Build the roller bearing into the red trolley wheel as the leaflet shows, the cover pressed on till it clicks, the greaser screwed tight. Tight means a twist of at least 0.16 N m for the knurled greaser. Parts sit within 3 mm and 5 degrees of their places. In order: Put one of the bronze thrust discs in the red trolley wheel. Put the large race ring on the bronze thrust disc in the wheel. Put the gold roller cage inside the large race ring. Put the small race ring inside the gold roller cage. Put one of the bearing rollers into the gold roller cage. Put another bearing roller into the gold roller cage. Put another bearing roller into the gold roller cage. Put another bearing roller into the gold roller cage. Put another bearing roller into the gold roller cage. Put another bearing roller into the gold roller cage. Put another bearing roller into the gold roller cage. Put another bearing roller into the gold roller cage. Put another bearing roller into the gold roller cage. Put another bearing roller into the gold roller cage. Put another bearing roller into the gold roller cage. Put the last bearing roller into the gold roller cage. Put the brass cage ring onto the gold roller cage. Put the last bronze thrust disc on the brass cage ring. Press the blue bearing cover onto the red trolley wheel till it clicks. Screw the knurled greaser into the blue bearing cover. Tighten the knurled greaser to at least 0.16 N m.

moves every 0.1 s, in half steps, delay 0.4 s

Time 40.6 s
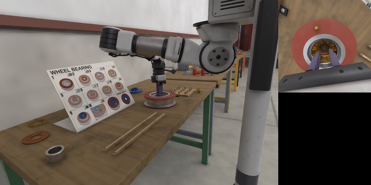C515 R526573484500600499518499402030e475492413

R428494415
R427498413
R429500412
R429500412
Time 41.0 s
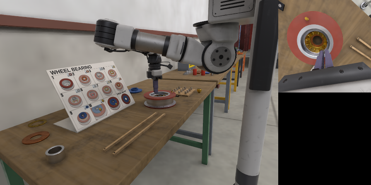C515 R518564475500600499518499402006e474488398

R427500413
R429500412
R429500412
R429500412
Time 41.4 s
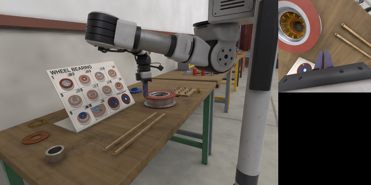C515 R503563457501600500518500402006e475488372

R427502413
R428500415
R430500414
R429500412
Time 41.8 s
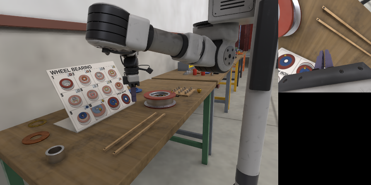C515 R488563438501600500518500402006e484490349

R429500412
R429500412
R427500413
R427500413498500502500
